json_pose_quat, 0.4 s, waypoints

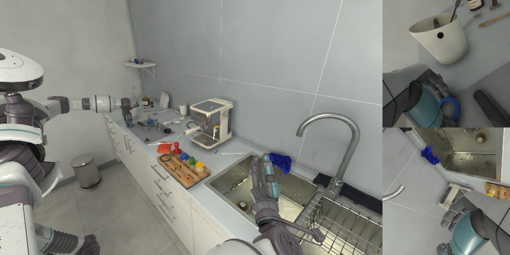R 681 -591 325, 52 48 70, 47 53 -71, 36, tips 21 30 153, 34 86 155, 9 86 155. L 666 705 23, 1 -6 -100, -1 -100 6, 51, tips 22 -20 153, 34 -92 154, 9 -92 155. Base. Camera 217 -811 696, 55 71 -45, 77 -63 -5
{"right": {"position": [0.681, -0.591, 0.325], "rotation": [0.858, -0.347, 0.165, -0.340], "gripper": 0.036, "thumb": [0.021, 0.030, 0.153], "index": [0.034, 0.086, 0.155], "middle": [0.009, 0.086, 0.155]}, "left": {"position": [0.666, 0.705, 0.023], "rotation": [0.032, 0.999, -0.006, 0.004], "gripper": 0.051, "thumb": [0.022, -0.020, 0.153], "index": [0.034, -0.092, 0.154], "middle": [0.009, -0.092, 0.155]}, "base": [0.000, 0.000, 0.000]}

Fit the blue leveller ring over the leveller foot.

{"right": {"position": [0.682, -0.590, 0.325]}, "left": {"position": [0.668, 0.676, 0.043], "rotation": [0.029, 0.998, -0.047, 0.002], "gripper": 0.036, "thumb": [0.022, -0.031, 0.152], "index": [0.033, -0.088, 0.154], "middle": [0.009, -0.087, 0.153]}}
